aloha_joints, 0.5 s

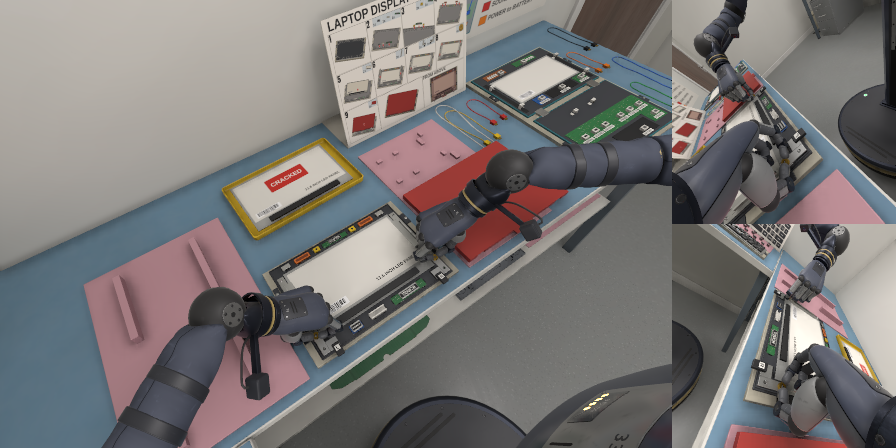R joints 49 62 -69 119 83 -48 -27, 416 -155 1, 1 5 -100, 27 96 5, 0, tips 17 35 107, 19 56 108, 7 44 66, -10 41 59, -21 40 53. L joints 58 51 -75 106 102 -61 -59, 423 122 1, -1 -6 -100, 20 98 -6, 0, tips 17 -35 106, 23 -56 108, 7 -44 67, -10 -40 59, -21 -40 53. Torso joints 644. Base. Camera 216 185 634, 50 -30 -82, -57 -82 -5
[1.020, 0.891, -1.308, 1.855, 1.786, -1.064, -1.021, 0.00, 0.017, -0.035, 0.106, 0.023, -0.056, 0.108, 0.007, -0.044, 0.067, -0.010, -0.040, 0.059, -0.021, -0.040, 0.053, 0.855, 1.084, -1.198, 2.077, 1.455, -0.843, -0.467, 0.00, 0.017, 0.035, 0.107, 0.019, 0.056, 0.108, 0.007, 0.044, 0.066, -0.010, 0.041, 0.059, -0.021, 0.040, 0.053, 0.644, 0.000, 0.000, 0.000]

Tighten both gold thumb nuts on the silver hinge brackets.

[1.152, 0.610, -1.393, 1.559, 1.924, -1.617, -1.738, 0.00, 0.020, -0.046, 0.100, 0.021, -0.046, 0.102, 0.007, -0.045, 0.063, -0.010, -0.042, 0.056, -0.021, -0.041, 0.052, 0.403, 0.945, -0.839, 2.361, 0.470, -1.216, 0.746, 0.00, 0.019, 0.047, 0.100, 0.020, 0.045, 0.102, 0.007, 0.045, 0.063, -0.010, 0.042, 0.056, -0.021, 0.041, 0.052, 0.643, 0.000, 0.000, 0.001]
